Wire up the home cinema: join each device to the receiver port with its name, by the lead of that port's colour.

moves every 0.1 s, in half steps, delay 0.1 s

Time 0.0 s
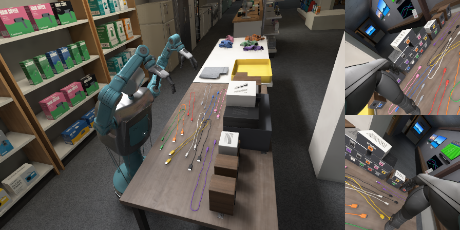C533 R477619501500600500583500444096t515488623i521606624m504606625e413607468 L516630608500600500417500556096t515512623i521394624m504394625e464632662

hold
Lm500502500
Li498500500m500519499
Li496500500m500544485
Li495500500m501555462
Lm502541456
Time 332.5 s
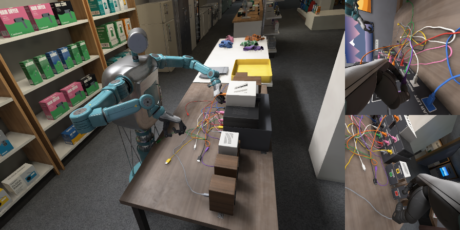C533 R487656439503596472599501513017t517524607i517569608m507544574e392613429 L573687563554580473544501590002t517466607i519443608m507455562e517634652

L512500495
L510500497
L510500497
L510500497
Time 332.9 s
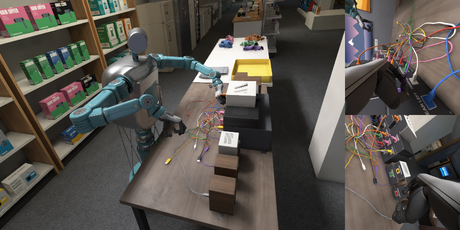C533 R487656439503596472599501513017t517524607i517569608m507544574e392613429 L575687562554580473544500590002t517466607i519443608m507455562e518634649

L508500497t502485491i503514491
Lt501485491
Lt502483489i504516489
L502500498t501480487i504518487
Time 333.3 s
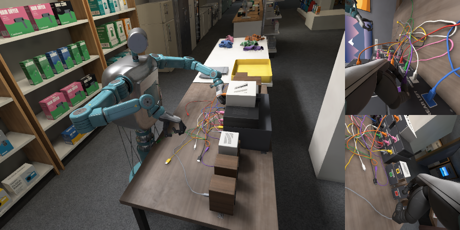C533 R487656439503596472599501513017t517524607i517569608m507544574e392613429 L576687562554580473544500590002t518466607i518443608m507455562e518635648

Lt502476483i505522483
L504500498t503474481i506524481
L506500498t503473480i506525480
L508500495
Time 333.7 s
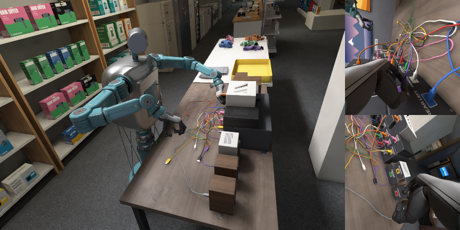C533 R487656440503596472599501513017t517524607i517569608m507544574e392613429 L577687562554580473544500590002t518466607i519443608m507455562e518635648

L510502495
L508502495
L510502495
L511502493
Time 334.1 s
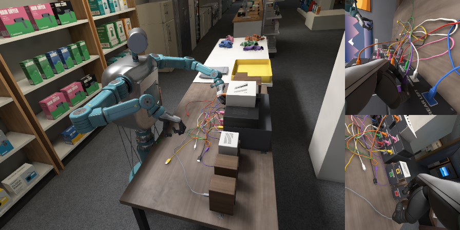C533 R487655440503596472599501513017t517524607i517569608m507544574e392613429 L578687562554580473544500590002t518466607i519443608m507455562e519635647

L513502493
L513502493
L513504493
L514504495
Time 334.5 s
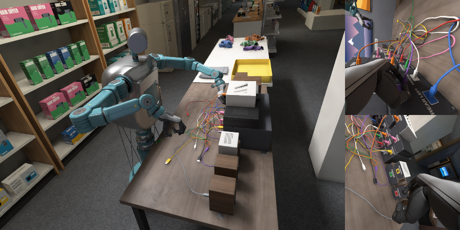C533 R487655440503596472599501513017t517524607i517569608m507544574e392613429 L579687561554580473544500590001t520466607i519443608m507455562e519635646

L515504493
hold
hold
hold
L508504495
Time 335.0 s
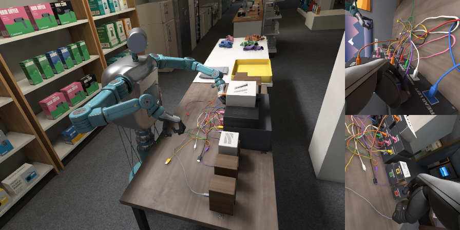C533 R486655440503596472599500513017t517524607i517569608m507544574e392613429 L579687561554580473544500590001t520465606i519443608m507455562e519635645

L504504498
L498504500
L494504500
L494504500
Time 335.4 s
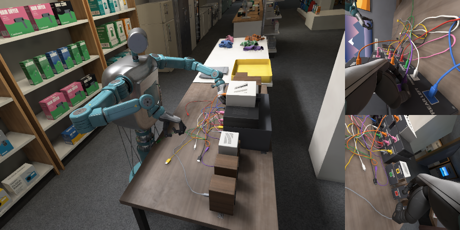C533 R487656439503596472599501513017t517524607i517569608m507544574e392613429 L579687561554580473544500590001t520465607i518443608m507455562e519635646

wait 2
L494504500t501485491i503514491
Lt500500499i500501500
Lt500501500i500499500
Lt500502500i500498500
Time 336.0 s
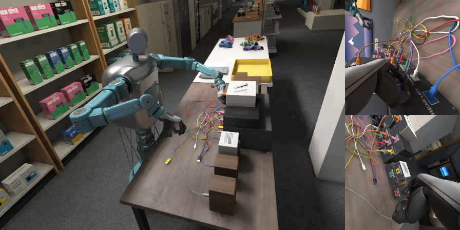C533 R487656439503596472599501513017t517524607i517569608m507544574e392613429 L579687561554580473544500590002t519466607i518443609m507455562e519635647

Lt501502500i500498500
L496498502t501503500i500497500
L484480505t499508499i499492499m500501504
L471458510500502500500t498505499m500502507e494470531
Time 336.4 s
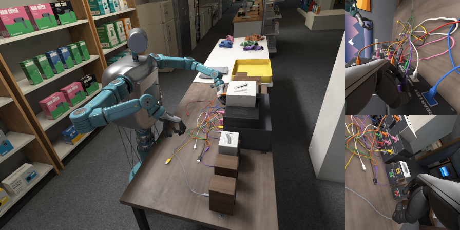C533 R487656439503596472599501513017t517524607i517569608m507544574e392613429 L577687562554580473544500590007t520469607i518440609m507455562e519635647

L457432516500508500500t498502499m500502508e489460541
L447412516500516500500t499499500m500501507e485458543
L443398517500524500500t499499500m499499505e487462535
L443396515498530500500e488464529
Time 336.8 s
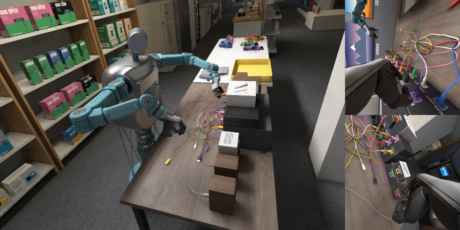C533 R487656439503596472599501513017t517524607i517569608m507544574e392613429 L568671565552580469551500586012t518473606i517434608m507457572e516628655

L427412516498534500500m500499502
L409436519500536500500
L395468523500538500500m500500501
L388500525498538500500
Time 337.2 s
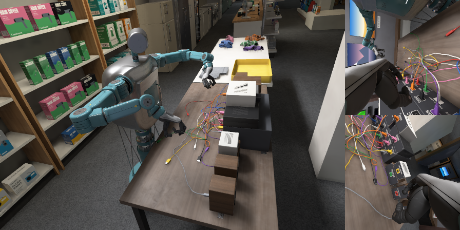C533 R487656439503596472599501513017t517524607i517569608m507544574e392613429 L550655568544579457570500571013t517473606i517433608m506456574e512622662

L388530525498540500500
L393552523498542500500e470508529
L405572520498540500500e478510520
L419586517500538500500
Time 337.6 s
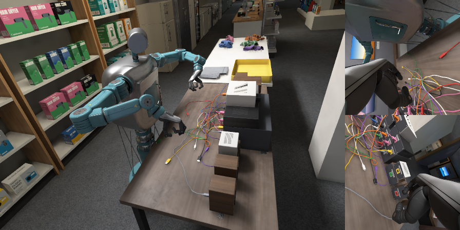C533 R487656439503596472599501513017t517524607i517569608m507544574e392613429 L527662572530578445588500548013t517473606i517433608m506456574e505622670

L437600513500536500500
L449608510500534500500
L459610509500528502500
L466602507500524500500
